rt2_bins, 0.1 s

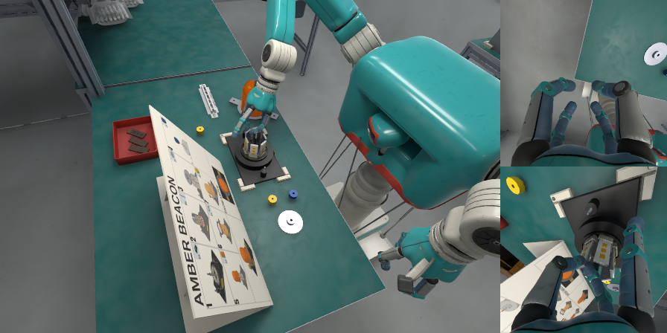R 469 -196 849, 38 17 -91, -42 91 0, 0, tips 0 -6 122, 81 0 120, 0 7 123, -75 0 122. L 400 289 931, -1 1 -100, 81 -58 -1, 36, tips 0 25 123, 25 0 123, 0 -25 123, -25 0 123. Camera 733 271 1398, -30 -51 -81, -90 42 7

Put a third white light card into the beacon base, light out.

0 128 128 126 128 128 128 255 128 128 128 128 128 128 128 128 128 128 128 128 128 128 128 128 128 128 182 128 128 128 128 128 128 128 128 128 128 128 128
